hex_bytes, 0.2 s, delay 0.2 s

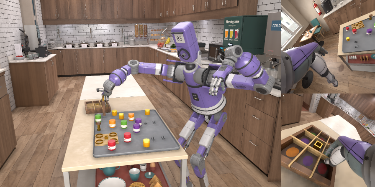R -297 592 1815, -9 99 5, -28 -8 96, 4, tips 15 36 124, 24 55 125, 7 55 125, -10 43 56. L 401 332 1229, 0 100 0, 75 0 66, 96, tips 15 12 123, 21 -106 124, 4 -106 125, -13 -107 122. Base. Camera 632, 0 27 96, 100 2 0

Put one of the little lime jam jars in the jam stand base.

800800800800800800D8E7FF8108008008008008008008008007E3837800800800800800800000800800800800800800800800800800800800800800800
